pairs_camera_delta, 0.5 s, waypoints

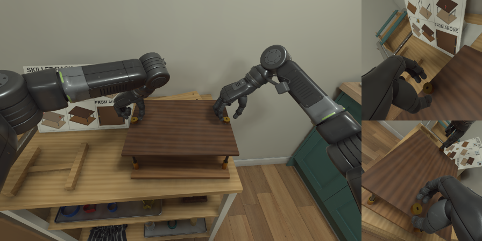R 169 -17 618, 0 72 69, -100 4 -4, 35, tips 15 22 125, 24 72 126, 6 72 125, -10 40 66, -21 39 60. L -168 -17 618, 0 72 69, 96 18 -19, 34, tips 15 -23 124, 24 -72 125, 6 -71 125, -10 -40 66, -21 -39 59. Base. Head 0 44. Camera 1128, 0 -72 -69

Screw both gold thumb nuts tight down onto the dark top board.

R: position x=-3 y=+11 z=+14 rotation rx=+0.0 ry=+0.4 rz=+0.7 grip=+1 thumb thumb_x=+0 thumb_y=+0 thumb_z=+0 index index_x=+0 index_y=+0 index_z=+0 middle middle_x=+0 middle_y=+0 middle_z=+0 ring ring_x=+0 ring_y=+0 ring_z=+0 little little_x=+0 little_y=+0 little_z=+0 | L: position x=+0 y=+12 z=+13 rotation rx=-0.2 ry=-0.4 rz=-0.3 grip=-1 thumb thumb_x=+0 thumb_y=+0 thumb_z=+0 index index_x=+0 index_y=+0 index_z=+0 middle middle_x=+0 middle_y=+0 middle_z=+0 ring ring_x=+0 ring_y=+0 ring_z=+0 little little_x=+0 little_y=+0 little_z=+0 | base forward=+0 left=+0 turn_left=+0.0
